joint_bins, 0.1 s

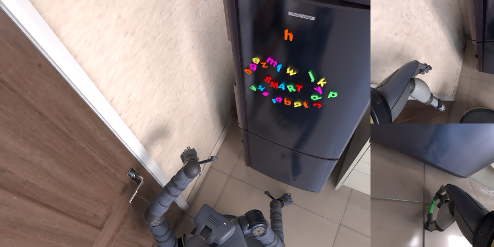R joints -23 13 18 83 -18 -46 71, 263 -508 3, 0 0 -100, 34 -94 0, 24, tips 16 19 107, 16 73 108, 6 43 70, -10 41 62, -21 40 56. L joints 159 0 -92 55 118 -106 58, 370 -50 938, 0 0 -100, -100 0 0, 96, tips 15 12 123, 21 -106 124, 4 -106 125, -13 -107 122, -28 -104 102. Torso joints 145. Camera -251 -124 2397, 50 4 -87, -28 -94 -20

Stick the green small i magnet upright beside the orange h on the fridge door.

127 128 128 130 129 127 127 61 128 128 128 128 128 128 128 128 128 128 128 128 128 129 129 128 128 128 128 128 128 128 255 128 128 128 128 128 128 128 128 128 128 128 128 128 128 128 128
